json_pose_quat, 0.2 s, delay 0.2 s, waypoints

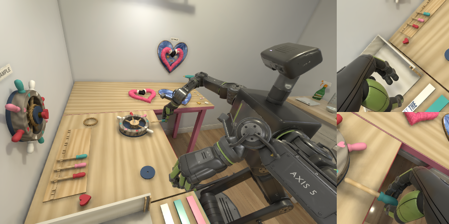R 393 -325 40, 11 29 -95, 23 -94 -26, 13, tips 15 32 124, 24 59 126, 7 61 125, -10 42 56, -22 42 51. L 403 248 232, 0 0 -100, -100 0 0, 28, tips 15 -25 124, 23 -69 125, 6 -68 125, -10 -40 66, -21 -39 60. Base. Camera 536 494 609, -16 -84 -52, -98 9 15
{"right": {"position": [0.393, -0.325, 0.040], "rotation": [0.142, -0.982, -0.106, -0.069], "gripper": 0.013, "thumb": [0.015, 0.032, 0.124], "index": [0.024, 0.059, 0.126], "middle": [0.007, 0.061, 0.125], "ring": [-0.010, 0.042, 0.056], "little": [-0.022, 0.042, 0.051]}, "left": {"position": [0.403, 0.248, 0.232], "rotation": [0.000, -0.707, 0.707, -0.001], "gripper": 0.028, "thumb": [0.015, -0.025, 0.124], "index": [0.023, -0.069, 0.125], "middle": [0.006, -0.068, 0.125], "ring": [-0.010, -0.040, 0.066], "little": [-0.021, -0.039, 0.060]}, "base": [0.000, 0.000, 0.000]}

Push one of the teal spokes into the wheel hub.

{"right": {"position": [0.403, -0.322, 0.033], "rotation": [0.139, -0.981, -0.115, -0.067], "gripper": 0.001, "thumb": [0.018, 0.049, 0.119], "index": [0.022, 0.048, 0.122], "middle": [0.006, 0.054, 0.122], "ring": [-0.011, 0.042, 0.056], "little": [-0.021, 0.042, 0.051]}, "left": {"rotation": [0.000, -0.707, 0.707, -0.002], "gripper": 0.029, "thumb": [0.015, -0.026, 0.124], "index": [0.024, -0.069, 0.125]}}
